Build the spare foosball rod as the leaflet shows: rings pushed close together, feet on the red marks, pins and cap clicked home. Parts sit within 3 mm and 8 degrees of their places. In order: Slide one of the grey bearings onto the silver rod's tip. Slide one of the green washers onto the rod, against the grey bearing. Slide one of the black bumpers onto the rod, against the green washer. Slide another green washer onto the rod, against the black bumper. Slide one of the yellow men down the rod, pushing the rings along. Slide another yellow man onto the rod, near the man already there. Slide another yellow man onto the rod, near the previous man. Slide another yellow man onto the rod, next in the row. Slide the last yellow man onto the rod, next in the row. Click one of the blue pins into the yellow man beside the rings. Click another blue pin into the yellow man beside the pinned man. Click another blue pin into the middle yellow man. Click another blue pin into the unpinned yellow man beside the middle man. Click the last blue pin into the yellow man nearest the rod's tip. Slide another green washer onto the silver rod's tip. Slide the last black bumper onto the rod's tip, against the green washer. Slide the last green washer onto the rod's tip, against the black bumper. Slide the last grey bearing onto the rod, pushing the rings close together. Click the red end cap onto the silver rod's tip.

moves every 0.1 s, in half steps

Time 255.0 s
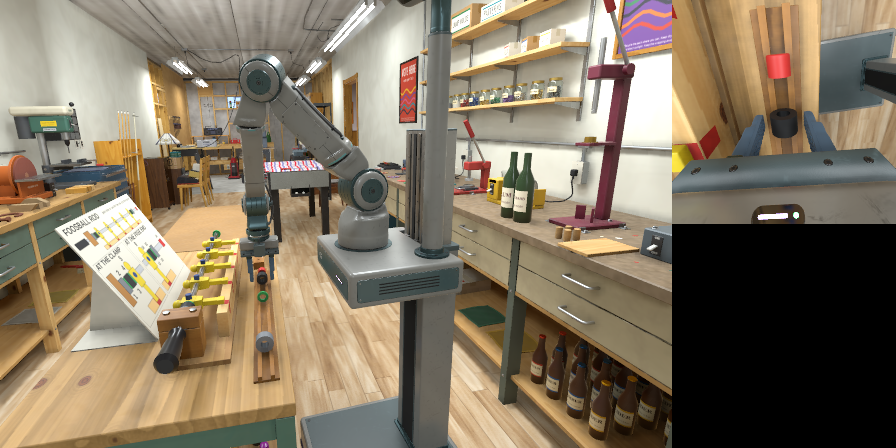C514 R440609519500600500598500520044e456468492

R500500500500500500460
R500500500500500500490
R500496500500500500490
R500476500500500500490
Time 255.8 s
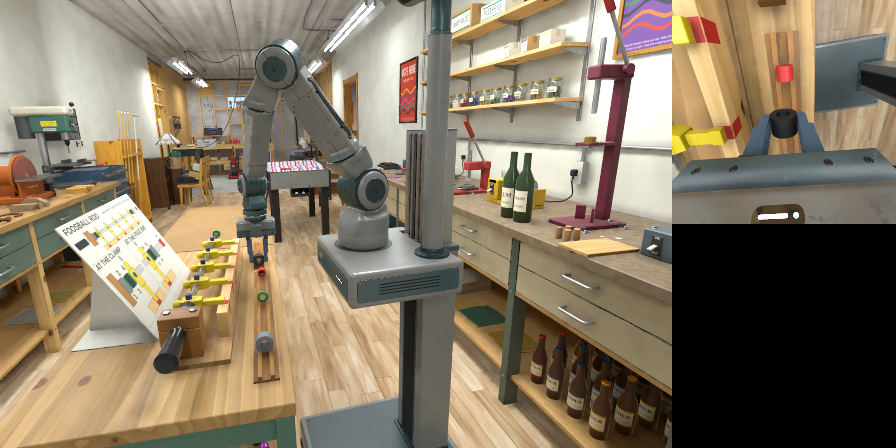C514 R437593524500600499598500520032e467461488

R454446574
R446464585
R445476589
R445482591e451526531
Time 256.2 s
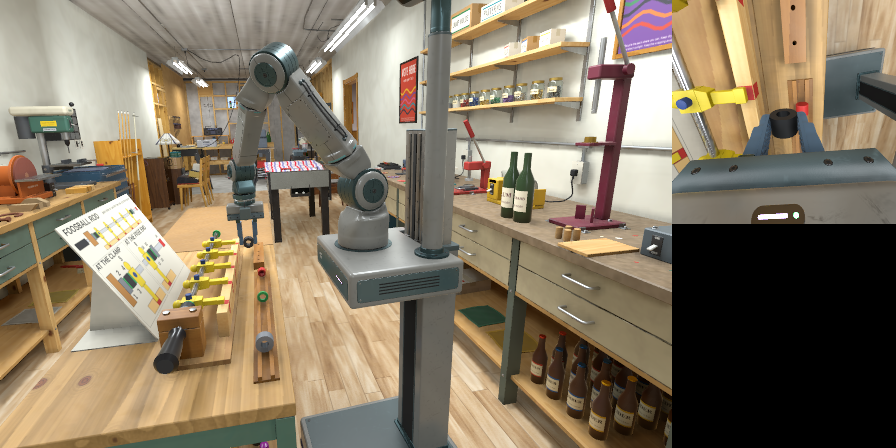C514 R426586542501600500598499520032e463462493

R445484591e449530533
R445486591
R445486593
R445484591
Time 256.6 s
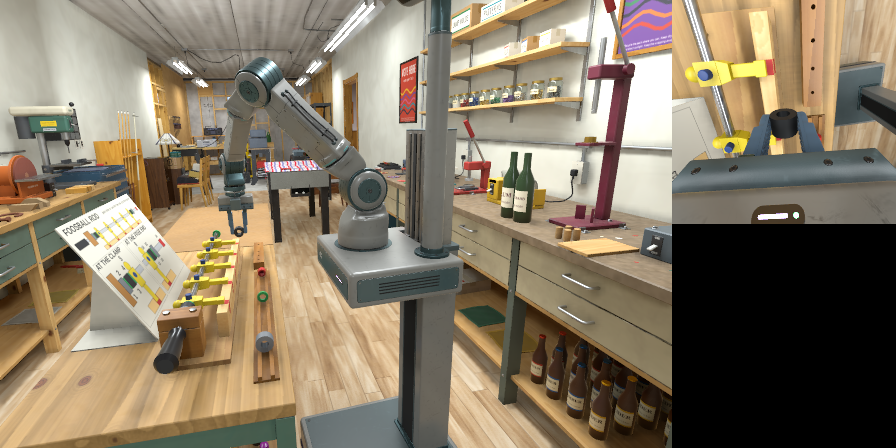C514 R413582562501600500598499520032e452469502

R445484589
R445486591
R445486593
R445486591e464548558
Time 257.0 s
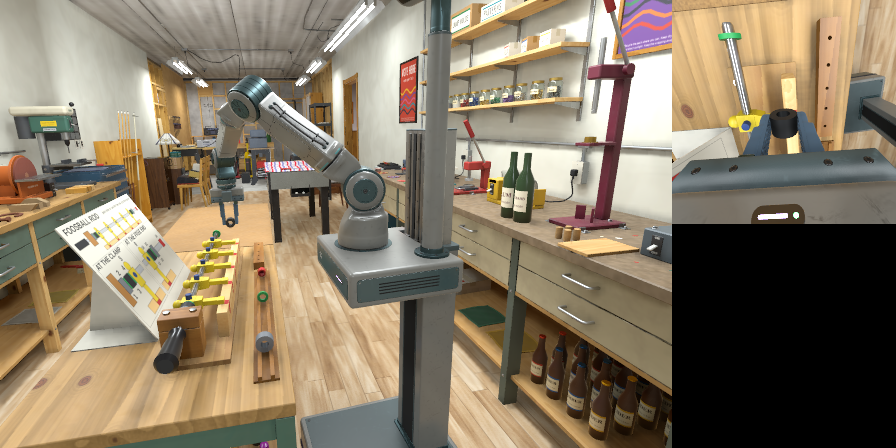C514 R401579582501600500598499520032e443478515

R445484589e465552560
R445484589
R445488591
R445496589
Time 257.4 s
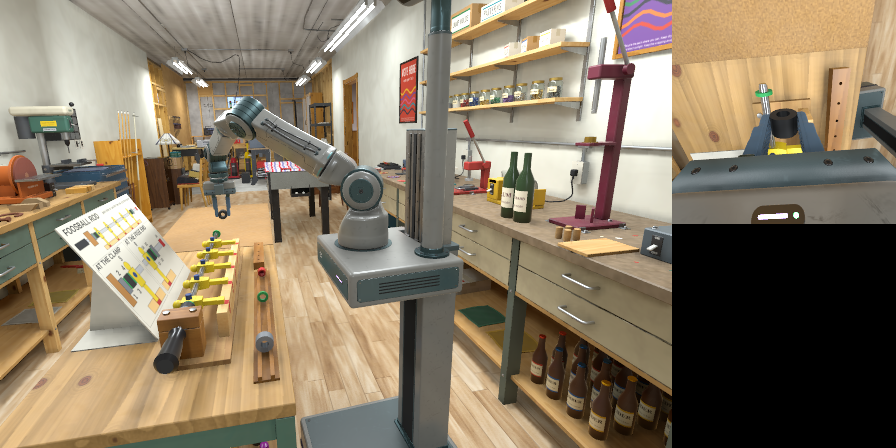C514 R389576602501600500598499520032e436490530

R445506583
R454528564
R467552540
R479568514
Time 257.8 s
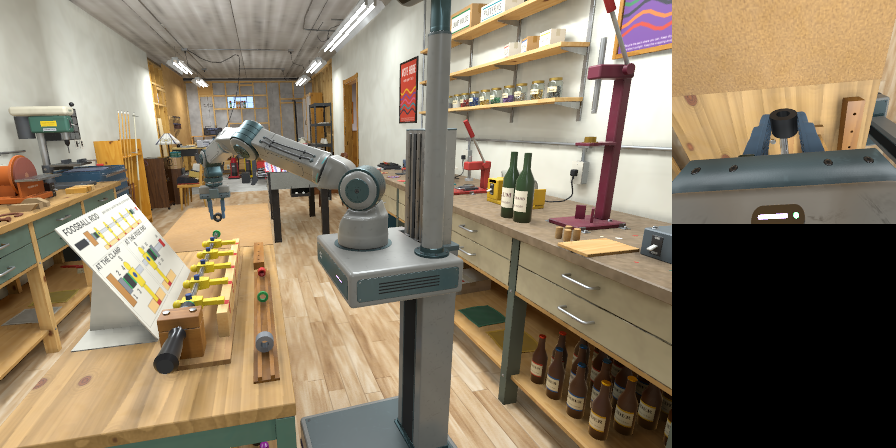C514 R380584614501600500598499520032e434506546

R489574494
R496562487
R500542488
R502520492e494508489
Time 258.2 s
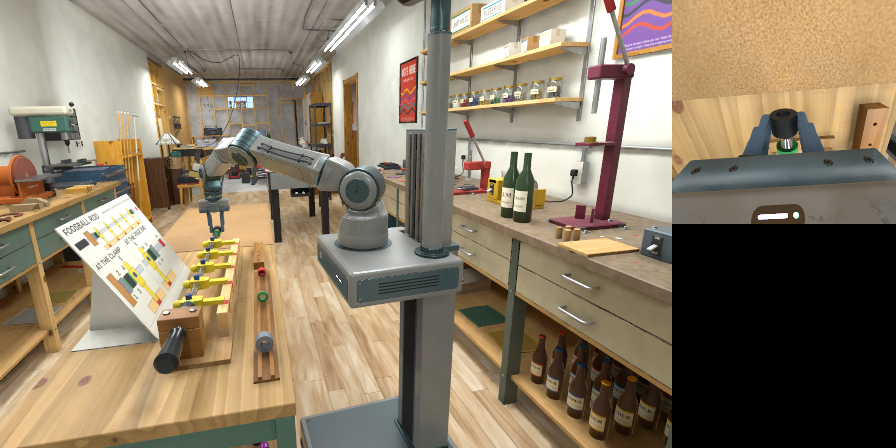C514 R379595612500600500598500520032e432512546

hold
hold
hold
R501498494500502500500
R502498488
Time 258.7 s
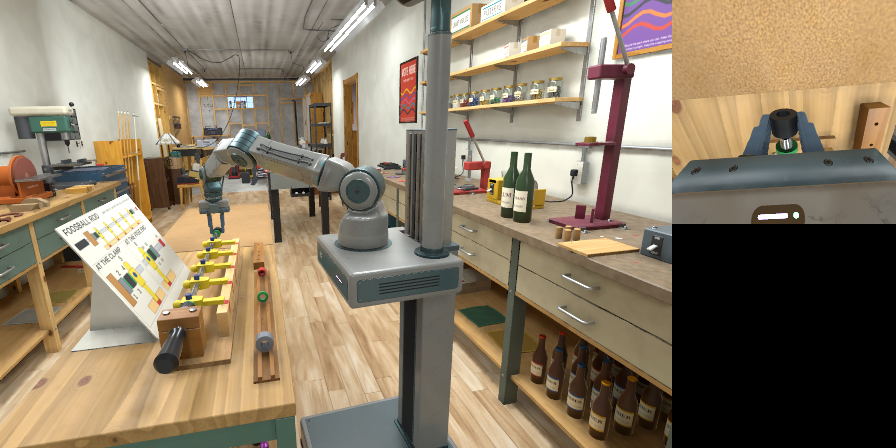C514 R380596611500600500598500519032e431512544

R504498482
R506500479
R506500471
R507500465
